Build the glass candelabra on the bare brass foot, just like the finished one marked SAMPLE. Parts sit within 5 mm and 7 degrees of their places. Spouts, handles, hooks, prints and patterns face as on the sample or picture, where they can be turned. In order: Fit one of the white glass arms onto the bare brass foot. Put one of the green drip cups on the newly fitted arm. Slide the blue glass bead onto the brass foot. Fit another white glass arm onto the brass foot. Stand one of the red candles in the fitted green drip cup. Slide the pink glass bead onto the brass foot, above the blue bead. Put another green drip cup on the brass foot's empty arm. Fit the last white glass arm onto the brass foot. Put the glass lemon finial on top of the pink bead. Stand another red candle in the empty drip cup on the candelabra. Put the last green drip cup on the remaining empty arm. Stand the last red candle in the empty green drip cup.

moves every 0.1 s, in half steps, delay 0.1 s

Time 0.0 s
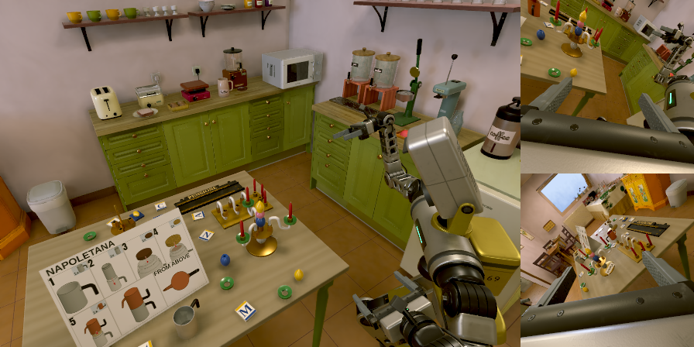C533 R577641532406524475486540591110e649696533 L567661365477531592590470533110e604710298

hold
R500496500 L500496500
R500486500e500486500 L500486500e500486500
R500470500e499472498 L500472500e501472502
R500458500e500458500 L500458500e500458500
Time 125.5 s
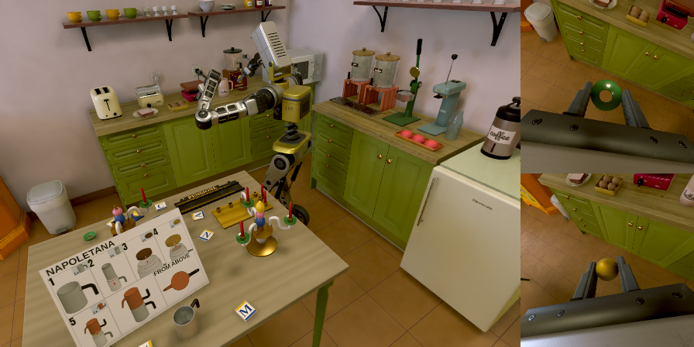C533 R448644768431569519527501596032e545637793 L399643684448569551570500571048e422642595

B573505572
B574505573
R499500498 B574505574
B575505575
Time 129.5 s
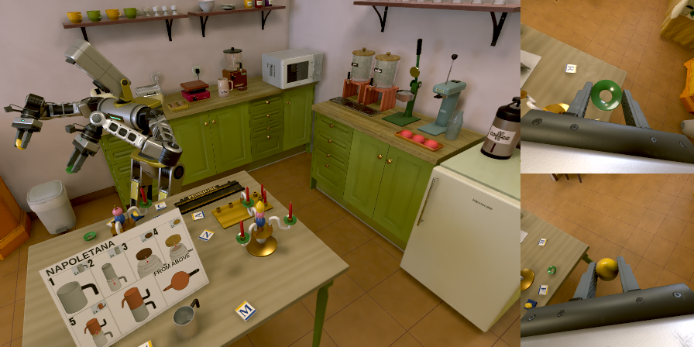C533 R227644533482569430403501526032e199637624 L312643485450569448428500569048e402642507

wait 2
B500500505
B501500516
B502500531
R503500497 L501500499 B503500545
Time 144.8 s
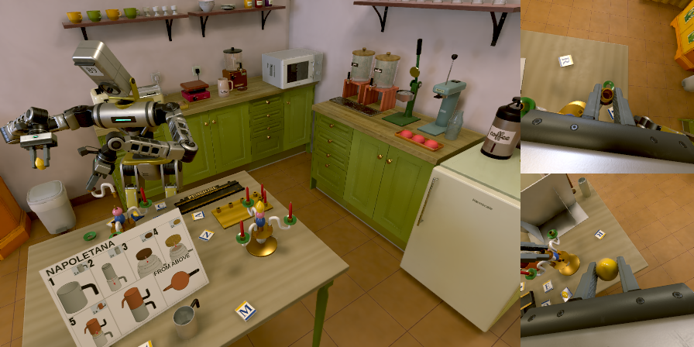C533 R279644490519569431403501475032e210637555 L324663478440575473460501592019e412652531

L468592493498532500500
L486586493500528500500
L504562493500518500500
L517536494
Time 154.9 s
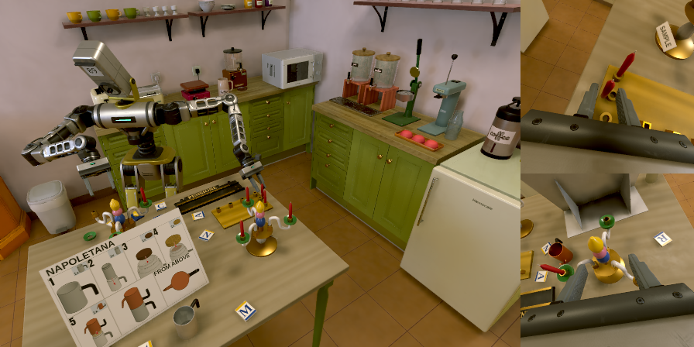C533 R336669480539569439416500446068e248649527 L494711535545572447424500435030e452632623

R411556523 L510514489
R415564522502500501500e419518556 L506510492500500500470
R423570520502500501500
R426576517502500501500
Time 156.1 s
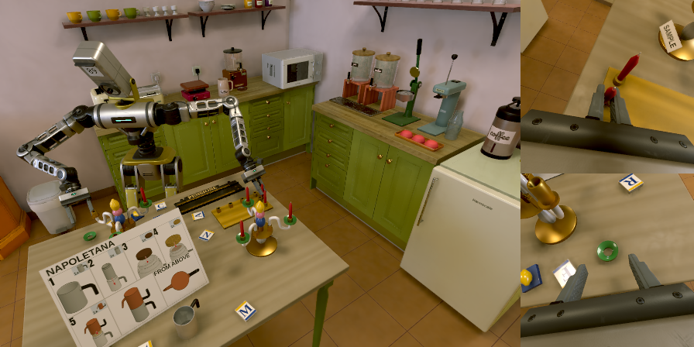C533 R299711487538572442416500446068e216663555 L495714532545572447424500435011e454634619

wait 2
R500500500
R500502500 L500498500
R504508493e504496493 L500484500
R511518485 L500464500
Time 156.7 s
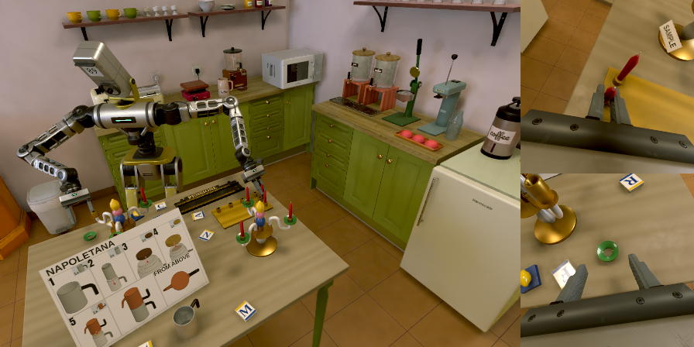C533 R299711486538572442416500446068e217663555 L495714532545572447424500435011e454634619

R515528476 L495442497
R520538471 L485428489500502500500
R519536469 L461438472500506500500
R518534471 L436458453500512500500
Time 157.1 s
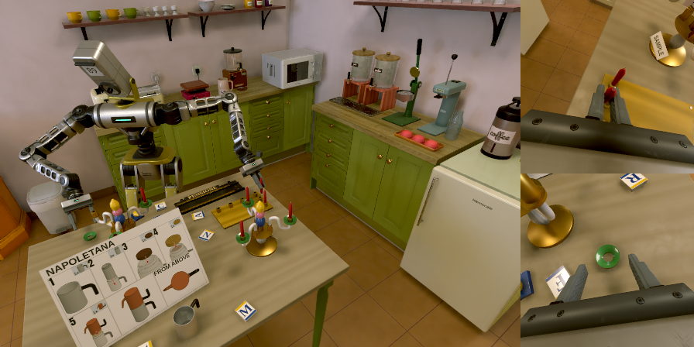C533 R302717482538572442416500446068e221666551 L494702531545572447424500436011e452629622

R515528478 L421472442500514500500
R510520483 L414480438500514500500
R507514488 L412482438500516500500
R504510493500500500473 L411482436500516502500
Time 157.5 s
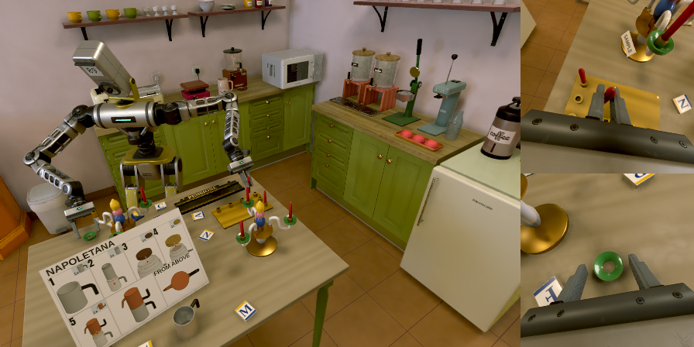C533 R306723476537572442416500446068e226669548 L478695520540572443418500443011e454630619

R501506498 L409482437500516502500
L409482437500516500500
R500502500 L412482438500516500500
L412482438500514502500
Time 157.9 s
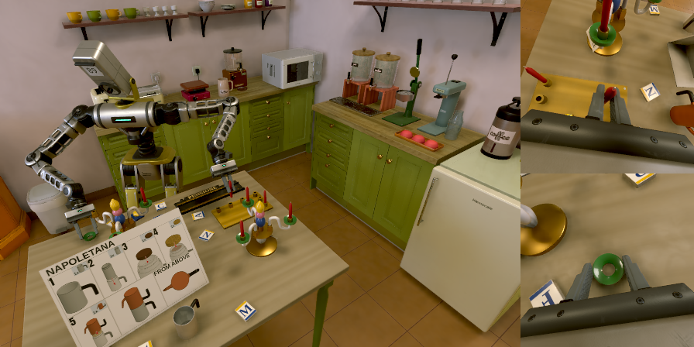C533 R306724475538572441416500446049e227670548 L458691506532572439411500453011e456632608

L412482438500514502500
R500502500500500500490 L412482438500516500500
L412482438500516500500
L412482438500516500500
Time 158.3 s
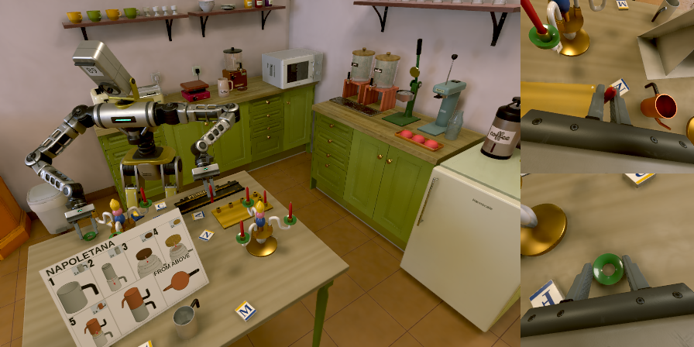C533 R306724475538572441416500446049e227670548 L439687493525573436407499464011e457635592

L410482439500516500500
L410482439500514500500e478502413
L412482438500514500500e472496414
L412480438500516500500
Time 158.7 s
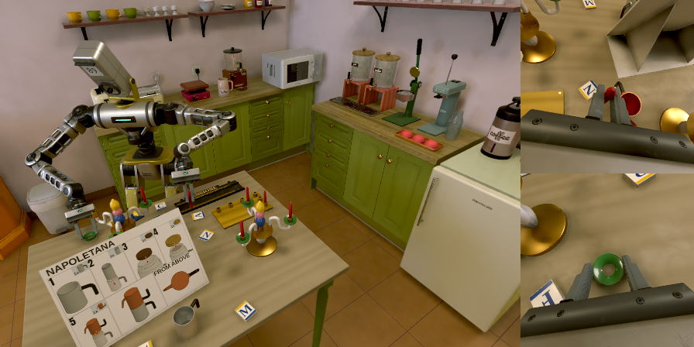C533 R306724475538572441416500446049e227670548 L419683480517573434403500475011e453637573

L412482440500516502500
L412482438500516502500
L410482439500516500500
L410480439498514500500
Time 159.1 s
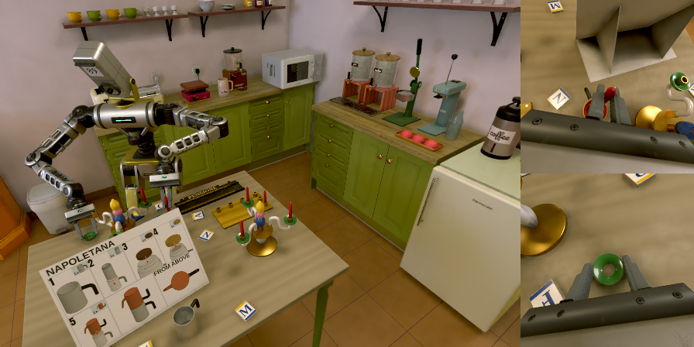C533 R306724475538572441416500446049e227670548 L400679466509573433401499486011e445637556

L412482440498514500500
L412482440500516500500e436488437
L410480439500516500500
L410482441500516502500
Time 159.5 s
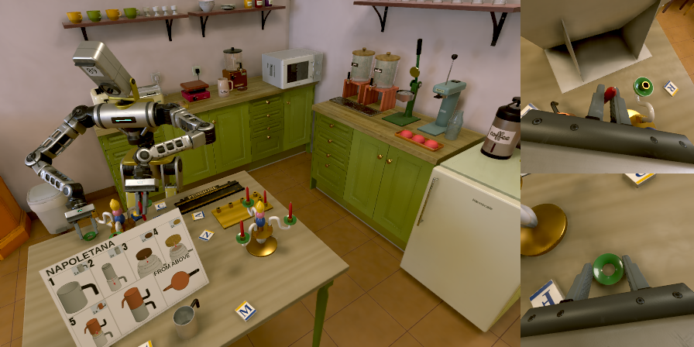C533 R306724475538572441416500446049e227670548 L380675453501573432400499497011e432636540

L417494445500514502500
L429502451498512500500
L452518468498508500500
L478526485500504500500
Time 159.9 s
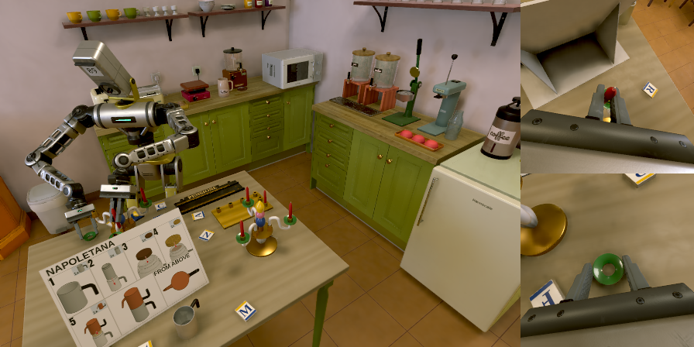C533 R306724475538572441416500446049e227670548 L362673441494573432400499508011e416636530

L495520495500502500500
hold
L500502500
hold
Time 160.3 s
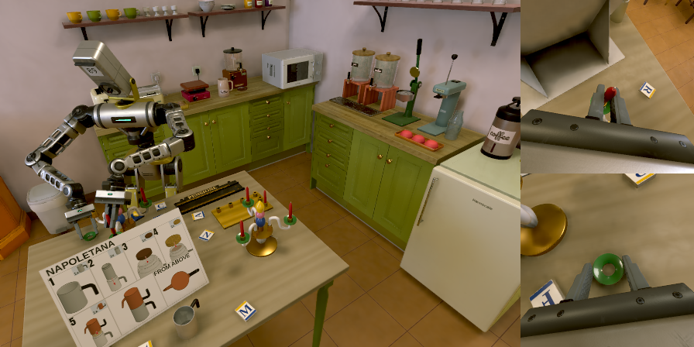C533 R306724475538572441416500446049e227670548 L359677439492573432401499510011e413638529

hold
L500504500
L500510500501500498500
L500512500
L500512500
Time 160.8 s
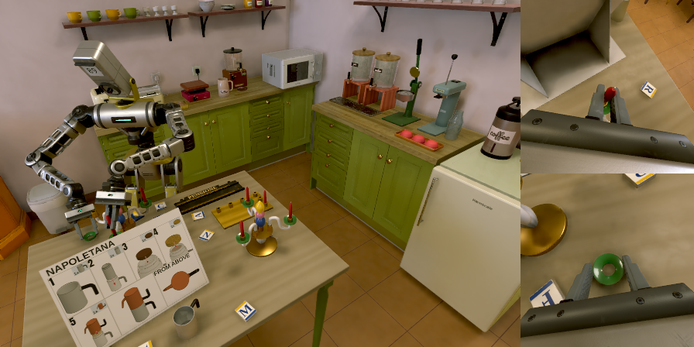C533 R306724475538572441416500446049e227670548 L359678439493574433401500510011e412638528

L500512500
L500512498502500501500
L500512498
L501512498502500501500
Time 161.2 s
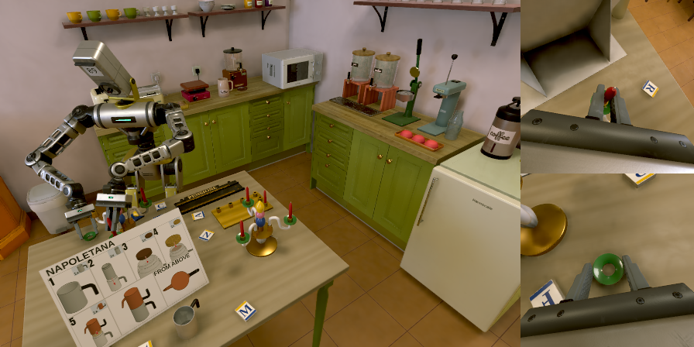C533 R306724475538572441416500446049e227670548 L359681439492574433401499510011e412639528

L502514500504500501500
L502516500
L501518498504500499500
L502518500
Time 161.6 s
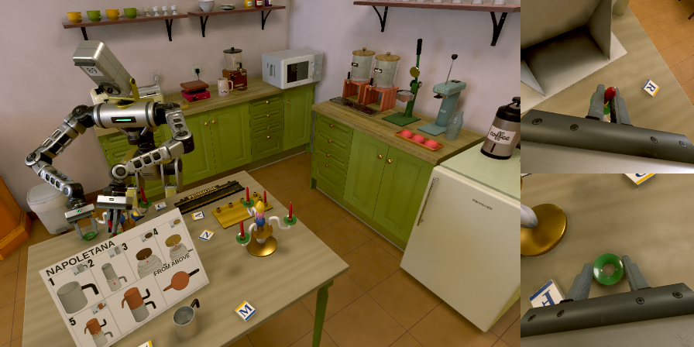C533 R306724475538572441416500446049e227670548 L359683438492575435401498510011e412640528

L500516500
L502518500
L502518500
L502516500
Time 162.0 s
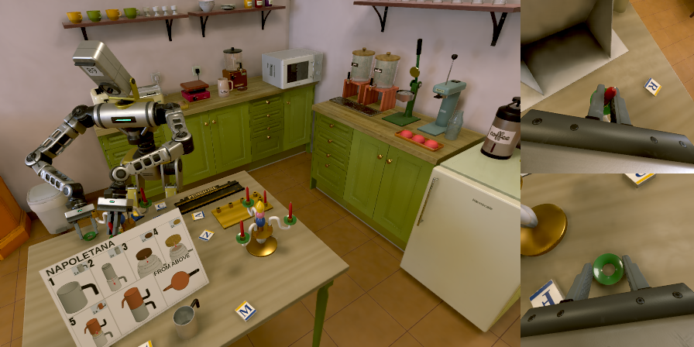C533 R306724475538572441416500446049e227670548 L359685438492576435401498510011e411641528

L502518500502498500500
L502522500
L500526500
L500528500
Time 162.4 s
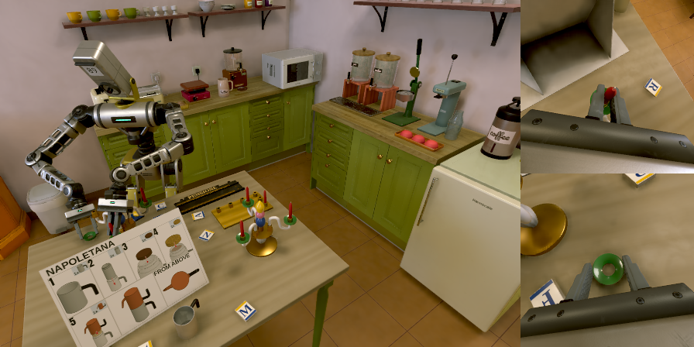C533 R306724476538572441416500446049e227670548 L359686438492575435400498510011e411641528

hold
hold
L501520504502500500500
L499510506500502498500
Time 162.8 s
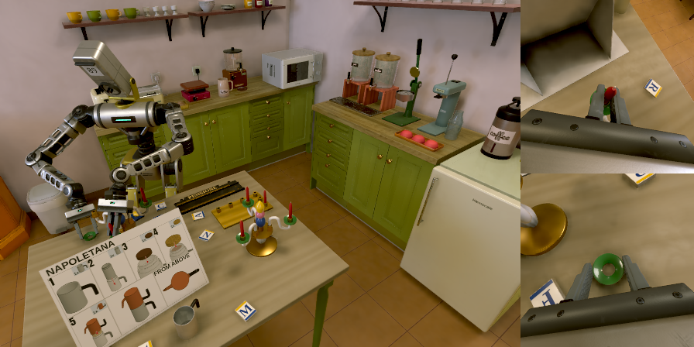C533 R306724476538572441416500446049e227670548 L359686438492575434400498510011e411642528

L500504508497502497500
L500498508497500497519
L499500506
L499502502500500500500
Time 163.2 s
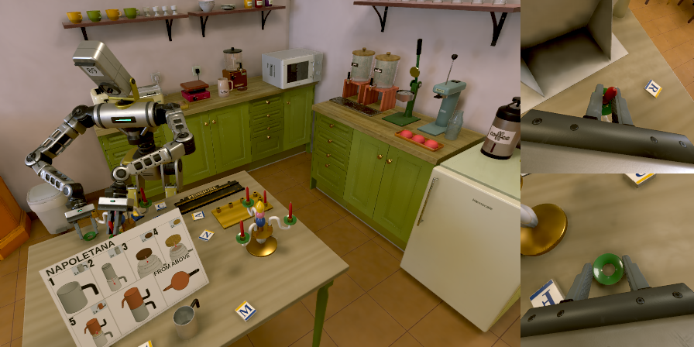C533 R306724475538572441416500446049e227670548 L359685439493573432400500510029e412642529

hold
hold
hold
R500486498 L502486510
R500466500 L503470524e523478509
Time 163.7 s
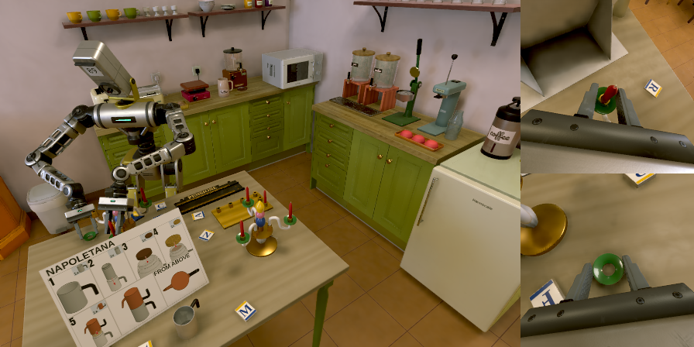C533 R306724476538572442416500446049e227670548 L359685439493573432400500510030e413642529

R499438502 L508450543
R495418503e480458492 L517440558502498500500
R490404509 L540452567500494500500
R485400514 L565474569500490500500
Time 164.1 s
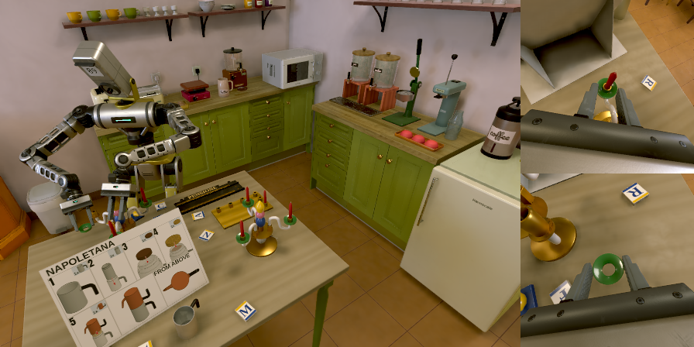C533 R305710476538572441416500446049e225665547 L362674449494573432400500509030e420636532

R483400516500500498500 L583498567500488500500
R483400516 L590510561500486500500
R487402515e482452500 L594518558500486500500
R497404513e488454494 L594520558500486500500
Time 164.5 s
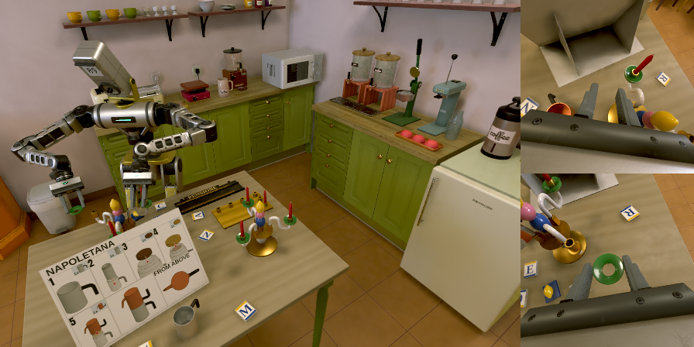C533 R302688480538571441416500446049e219655548 L380674464500572431400500500030e435635544

R516420507500502498500e508468482 L594520560500486500500
R536446498 L594518558500486500500
R560482484 L592518559502486500500
R576514474 L592518559500486500500
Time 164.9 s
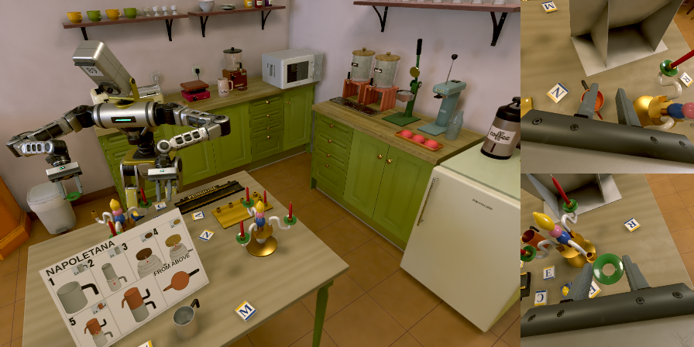C533 R307673480538571441416501447049e220648544 L400678477507572431401500489030e448637561

R579538476500500498500 L592518559500486498500
R567548478 L592518559500486500500
R542546486 L592516559500486500500
R519536494 L592516559500486500500
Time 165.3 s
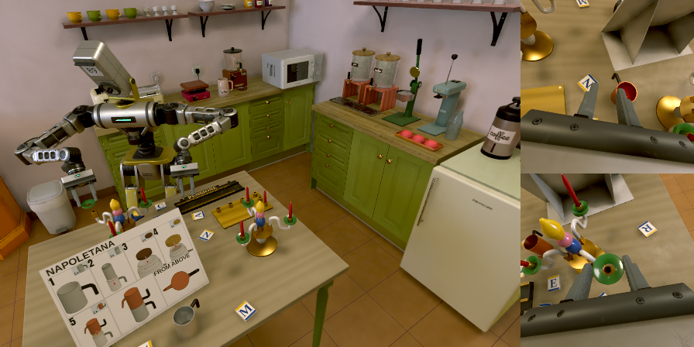C533 R322681475539571441416501446049e233652534 L420681490515572432402499479030e456636582

R506520499 L592518561500486500500
R500508500 L592518561500486500500e500488590
Re498494499 L592516559500486498500e493492586
L592516559500486498500e489494578
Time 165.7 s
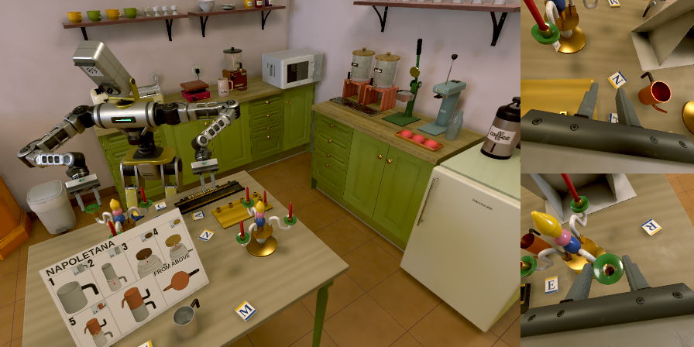C533 R323685475539571441416502446049e236655534 L441685503522571433405500469030e457633602

L592518561500486500500
L592518561500486500500
L592518561500486500500
L592516559500486500500
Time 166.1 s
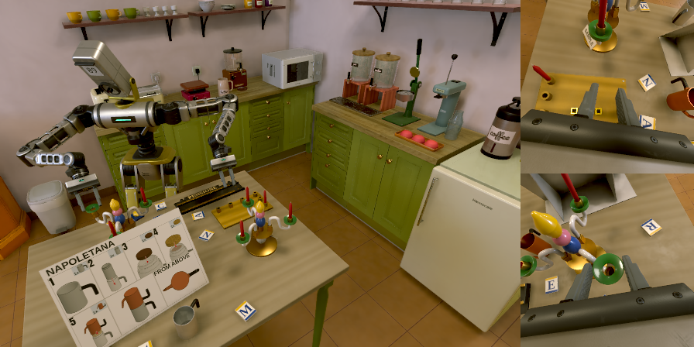C533 R323685475539570441416502446049e235654534 L458688514528571436408500460030e454631619

L592516559500484500500
L592520559500484500500
L589528547500488498500
L579538533500490498500
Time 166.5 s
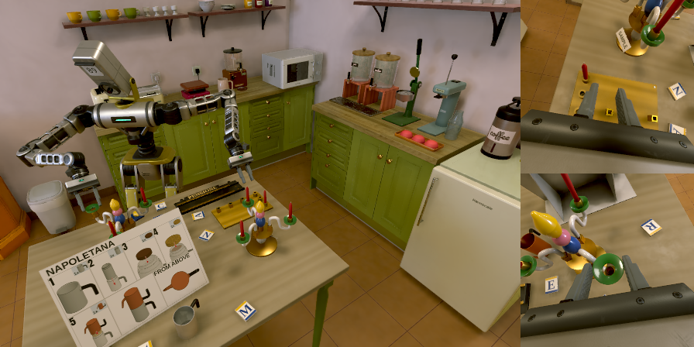C533 R323685475539571441416502446049e235654534 L481693529536571439414500449030e450628628

L554538512
L528532496500496500500
L511520493
hold
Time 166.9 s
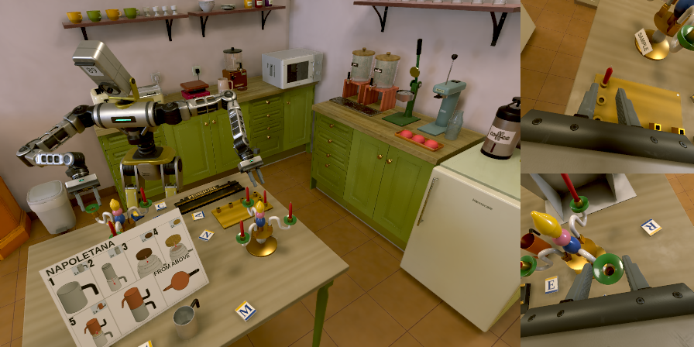C533 R323685475539571441416501446049e235654534 L491701531538571441416500446030e451629625

hold
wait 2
R500504500
R500510502
R499512502
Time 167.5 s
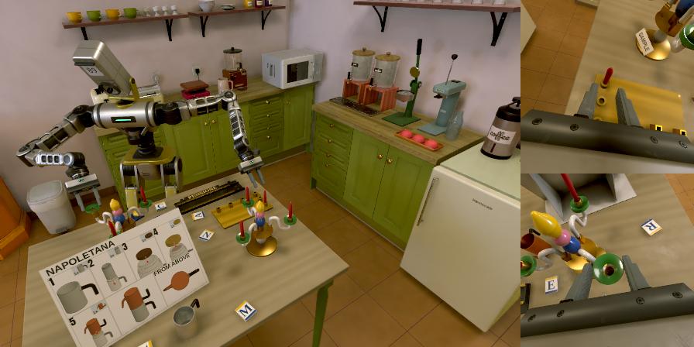C533 R323685475539570441416501446049e235654534 L491701531539571441416500445030e452629625

R498512500
R500512500500502500500
R500512500
R500510500
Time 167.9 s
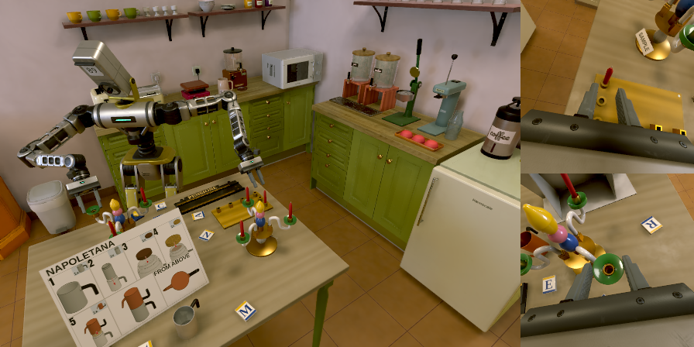C533 R323688475539571441415501447049e235656534 L491701531539571441416500445030e452629625

R500510500
R500512500
R500512500
R500512500
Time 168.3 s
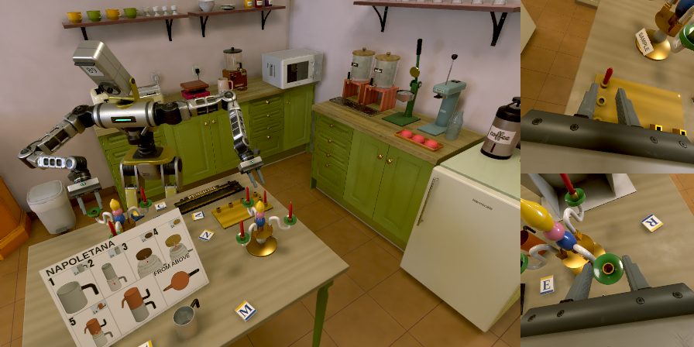C533 R323690475538571440415501447049e236657535 L491701531539571441416500445030e452629625

R500512500
R500508500
hold
hold
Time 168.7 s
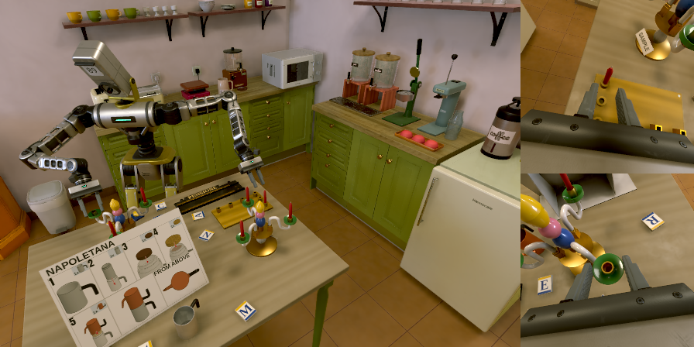C533 R323692475538570440415501447049e236658535 L491701531539571441416500445030e452629625

R500502500500500500519
hold
hold
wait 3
R496490507 L504508493
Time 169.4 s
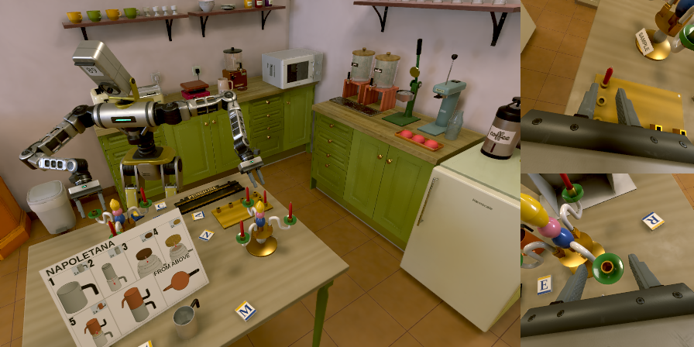C533 R323692475538570440415501447068e236658535 L491701531539571441416500445030e452629625

R490476517 L510518483
R478458530 L516528474
R470442540 L519536469
R460432538500504500500 L519536469
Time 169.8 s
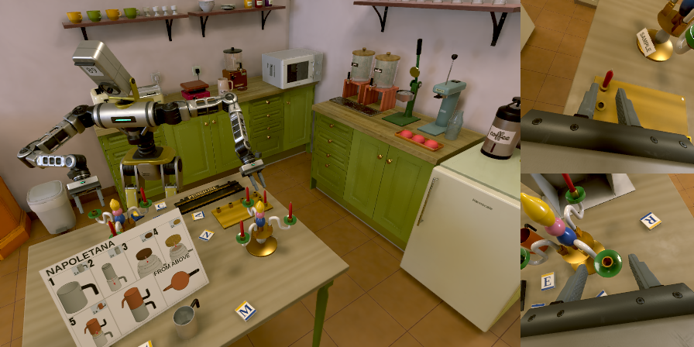C533 R321687479539570440415501447068e232656537 L493705527539571441416500445030e453631620

R450430534500508502500 L518532471
R438430525500512502500 L515526478
R432430516500514500500 L511520485
R429432512500516500500e456456531 L508514490
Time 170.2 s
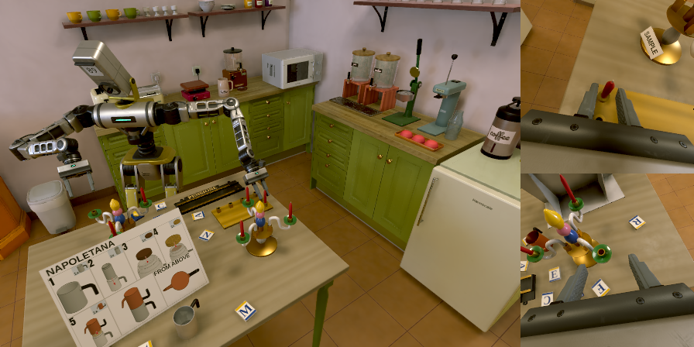C533 R312674486536570438413501451068e223649541 L497711521538571441416500445030e456634611

R427434511502516501500 L506510490500500500470
R426432509500518502500
R428434508500518502500
R432438510500516502500
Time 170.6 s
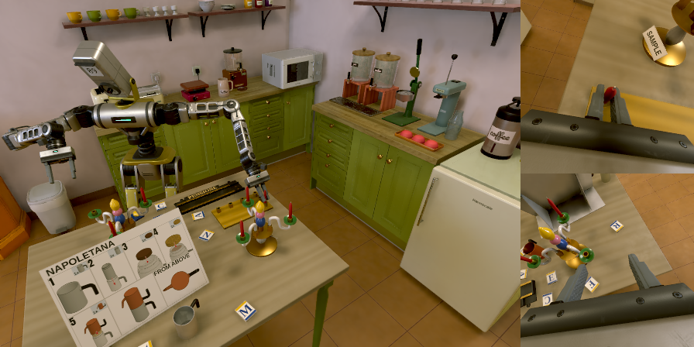C533 R294657489526571434407500463068e215640548 L499714519538571441416500445011e456635608

R439444510500514500500
R452458507500510500500
R470472503500508502500
R486486501
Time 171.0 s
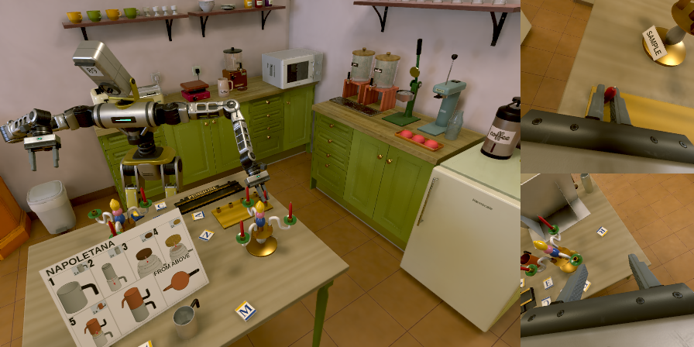C533 R281645491519571432404500473068e210635554 L498714519539571441416500445011e456635608

hold
hold
hold
L500484500
